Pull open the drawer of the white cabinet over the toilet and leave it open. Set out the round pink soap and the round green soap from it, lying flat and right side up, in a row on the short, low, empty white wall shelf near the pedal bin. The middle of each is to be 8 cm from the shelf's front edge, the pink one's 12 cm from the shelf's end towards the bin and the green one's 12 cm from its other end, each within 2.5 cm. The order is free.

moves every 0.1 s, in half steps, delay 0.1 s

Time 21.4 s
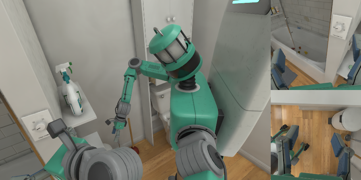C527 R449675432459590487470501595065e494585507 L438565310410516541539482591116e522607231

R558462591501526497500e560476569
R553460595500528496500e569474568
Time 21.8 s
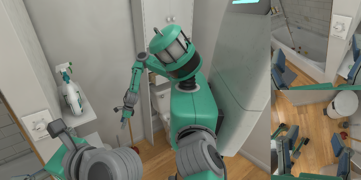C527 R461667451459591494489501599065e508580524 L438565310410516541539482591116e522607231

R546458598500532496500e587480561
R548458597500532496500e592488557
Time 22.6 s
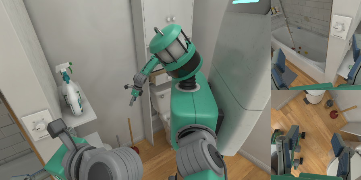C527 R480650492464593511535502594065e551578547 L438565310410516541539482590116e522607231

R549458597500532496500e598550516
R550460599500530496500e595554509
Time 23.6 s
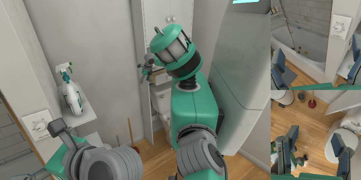C527 R508631543476594524573501568065e596611548 L438565310410516541539482591116e522607231

R569476592499514498500e535536480
R573480590500512496500e542512482
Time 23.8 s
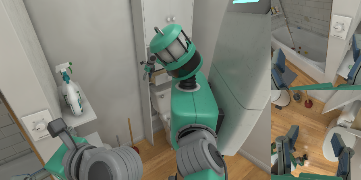C527 R515629552478594524577502564065e600616546 L438565310410516541539482591116e522607231

R572482588500510496500e545494483
R573482586499508496500e545482483
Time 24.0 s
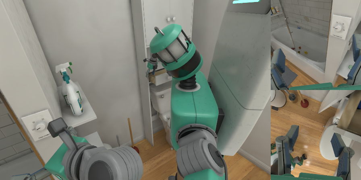C527 R522627562480595525579501561065e604619543 L438565310410516541539482591116e522607231

R575484585497508497500e545474483
R579488584496508495500e543470484
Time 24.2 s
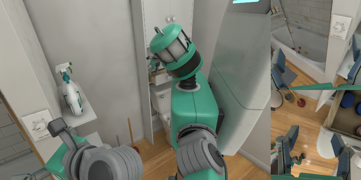C527 R529625571481595524581501559065e609617542 L438565310410516541538482591116e522607231

R581492583493508494500e539464485
R582496580493508492500e534456487
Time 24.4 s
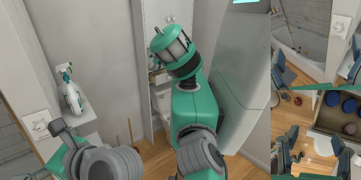C527 R538625580484596522583501556065e614614540 L438565310410516541538482591116e522607231

R584498575490508491500e526452490
R581506572488508492500e517458494
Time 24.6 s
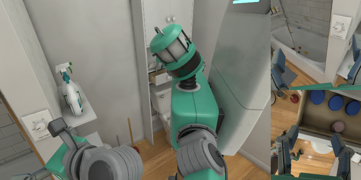C527 R546625589487597519584501554065e617610539 L438565310410516541538482591116e522607231

R574522566488506492500
R557534549488504492500
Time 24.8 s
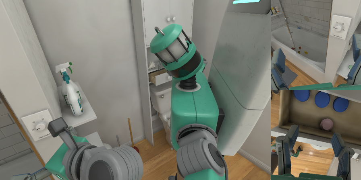C527 R555626597490598514586501551065e619605538 L438565310410516541538482591116e522607231

R533538526491502493500
R514528510 L501498497
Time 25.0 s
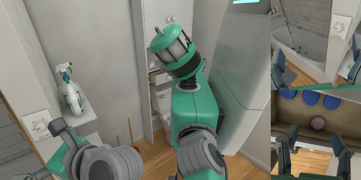C527 R560632602494599509586501550065e619604538 L438565310410516541538482591116e522607231

R504510500499500498500
hold
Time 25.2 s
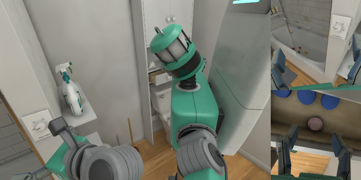C527 R561634602494599509586500550065e619604538 L438565311410516541538482591116e522607231

hold
R501496497
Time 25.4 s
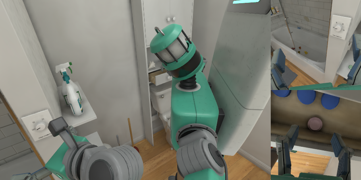C527 R561634602495599509586500550065e619604538 L438565310410516541538482591116e522607231

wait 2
R500496494
hold
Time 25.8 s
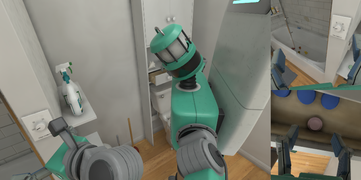C527 R561634602495599509586500550065e619604538 L438565310410516541538482591116e522607231

R499496496
hold
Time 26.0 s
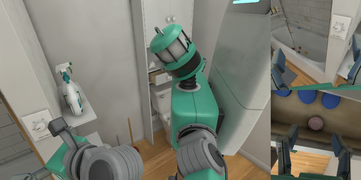C527 R561634602495599509586500550065e619604538 L438565310410516541538482591116e522607231

hold
R501500497
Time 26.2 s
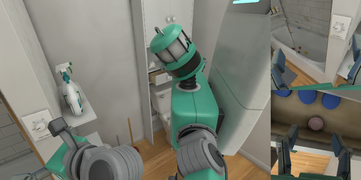C527 R560634602495599509586500550065e619604538 L438565310410516541538482591116e522607231

R502518495
R503538497
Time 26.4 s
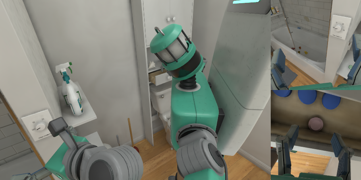C527 R560635602495599509586500550065e619604538 L438565310410516541538482591116e522607231

R506550498
R505556496
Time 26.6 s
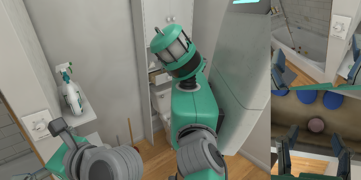C527 R561640602495599509586500550065e620604537 L438565310410516541538482591116e522607231

R505558496
R503558497
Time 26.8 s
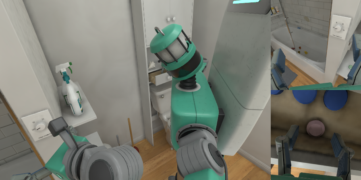C527 R561647601495600508586500550065e621605536 L438565310410516541538482591116e522607231

R503550497
R503536497
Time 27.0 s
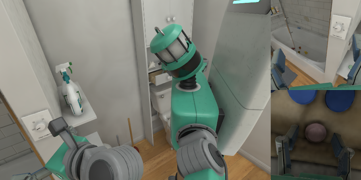C527 R561654601495600508586500550065e622606536 L438565310410516541538482591116e522607231

R503518497
hold
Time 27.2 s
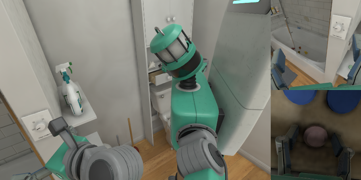C527 R561657601495600509586500550065e623606536 L438565310410516541538482591116e522607231

hold
R501494497500500500466
hold
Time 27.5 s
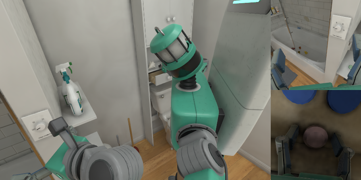C527 R562658601495600508586500550065e623606535 L438565310410516541538482591116e522607231

hold
hold
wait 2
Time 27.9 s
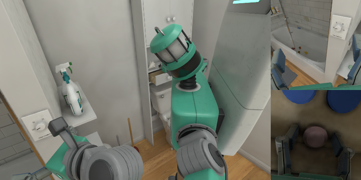C527 R562657601495600508586500550065e623606535 L438565310410516541538482591116e522607231

hold
hold
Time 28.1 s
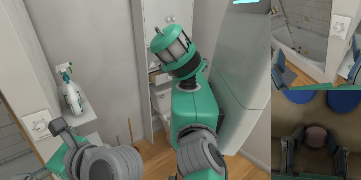C527 R562657601495600508586500550044e623606535 L438565310410516541538482591116e522607231

hold
hold
R499472498
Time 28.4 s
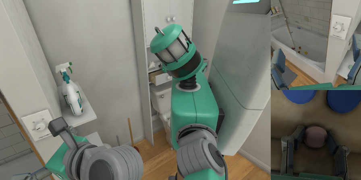C527 R562657601495600508586500550044e623606535 L438565310410516541538482591116e522607231

R499444498e498500501
R499416498503500501500e495498504
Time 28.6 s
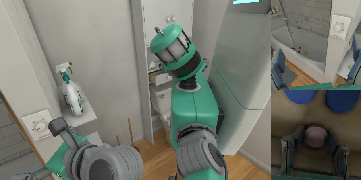C527 R562654601495599508586500550044e623606535 L438565311410516541538482591116e522607231

R499398498e488494509
R499390496
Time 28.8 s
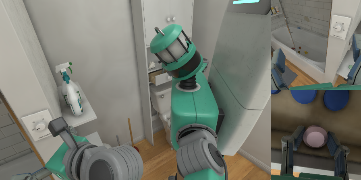C527 R561644601494599510586500550044e622606536 L438565310410516541538482591116e522607231

R491392493503500501500e483474513
R465420468508496503500e497474503
